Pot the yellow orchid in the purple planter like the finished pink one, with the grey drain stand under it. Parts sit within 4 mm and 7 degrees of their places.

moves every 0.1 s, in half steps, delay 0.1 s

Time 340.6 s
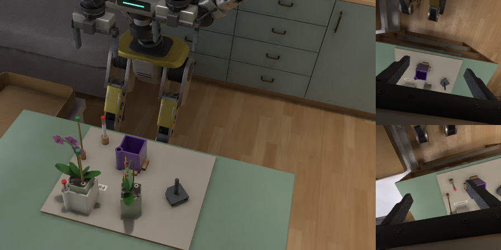C544 R440703537500600500596500472110e375660565 L499692536500600500596500472110e566639562

hold
B502500506
B507500521
B512500539
B516501550
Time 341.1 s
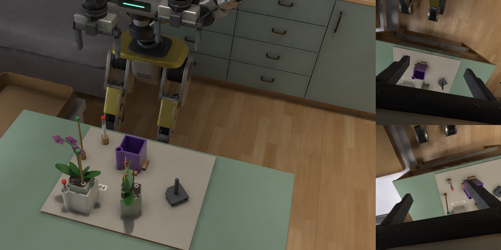C544 R443703534500600500597500476110e376660561 L502692536500600500597500476110e568639563

R502500498 L502500500 B517501552
R502500500 B514501543
B508500526
hold
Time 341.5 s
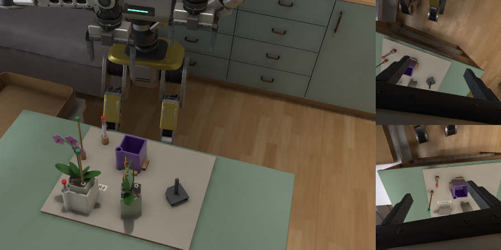C544 R455703524500600500600500490110e385660539 L512692534500600500600500491110e574639572

L498500502
L498500500
hold
hold
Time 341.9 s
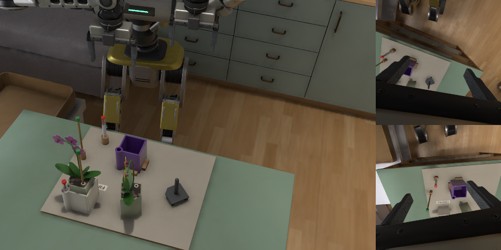C544 R454703524500600500600500490110e385660540 L512692534500600500600500490110e573639572

R498500500
hold
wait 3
L502498498500498502500
L507496492498494504500
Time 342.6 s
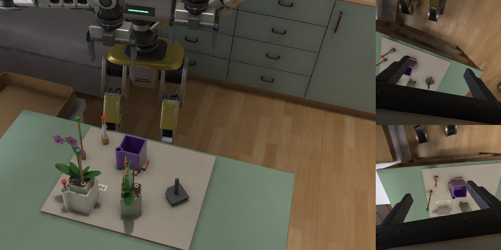C544 R454703524500600500600500490110e385660540 L512692534500600500600500490110e574640572

L513492487498490506500
L519488481495486508500e515510515
L526486478495484512500e521514521
L532484474495480514500e524520524
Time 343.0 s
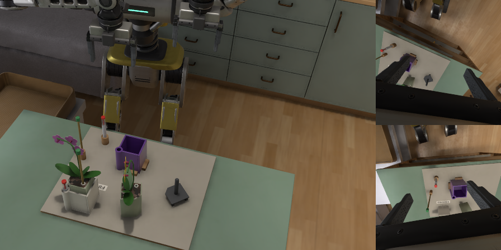C544 R454703524500600500600500490110e385660540 L515690531494600497600505499110e577642575

L540484471495476516500e528528524
L546484467495472520500e532534526
L555484466494470522500e534540526
L561488464494470524500e536546525
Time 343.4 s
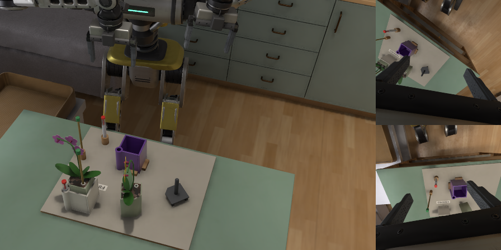C544 R454703524500600500600500490110e385661540 L525686524482598491596520518110e584650581

L565494462496468526500e537552523
L567502463498468528500e535560520
L569512463500468530500e533568516
L569522463504468532500e530572508
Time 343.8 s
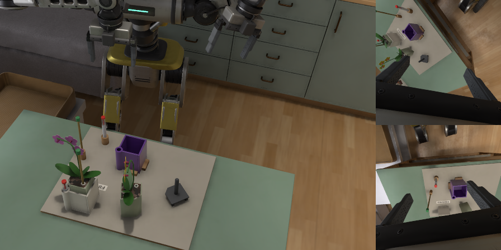C544 R454703524500600500600500490110e385661540 L539686516464592483583540539110e592663585

L563532462506470532500e526578500
L553544460508474531500e521580491
L543556455510478531500e513578479
L529568454514482529500e510580471
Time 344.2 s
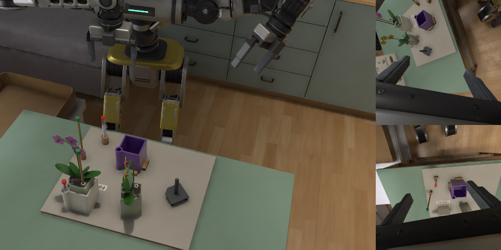C544 R454703524500600500600500490110e385661540 L552694507447582478561555557110e597681583

L511574451516486527500e501582462
L494578447518490523500e494576447
L476584446521494519500e486566443
L456580445521498515500e477558432
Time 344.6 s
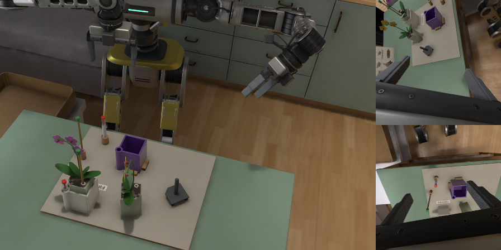C544 R454703524500600500600500490110e385660540 L553711496433572482543557570110e595697572

L441578448521502510500e469550426
L429574449520506503500e463534423
L421566452518508499500e457522421
L415558458517510493500e451512420
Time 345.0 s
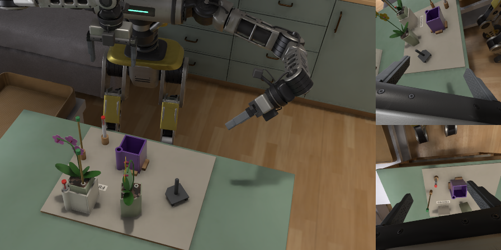C544 R454703524500600500600500490110e385660540 L540727485428569495542548577110e587706555

L414552462515512487500e445502420
L418542464511512481500e443490424
L426534467508512476500e441480428
L434526471506512474500e440470436
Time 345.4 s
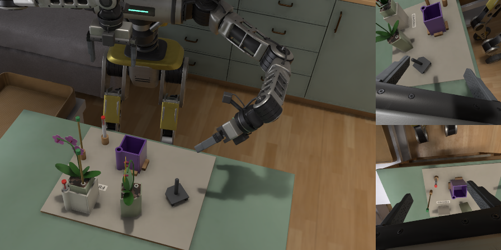C544 R454703524500600500600500490110e385661540 L521738476436577510554535577110e574704538

L444520472502510470500e440468444
L454512471498510468500e439460450
L464506471496508468500e441456456
L472498472492506467500e448456468
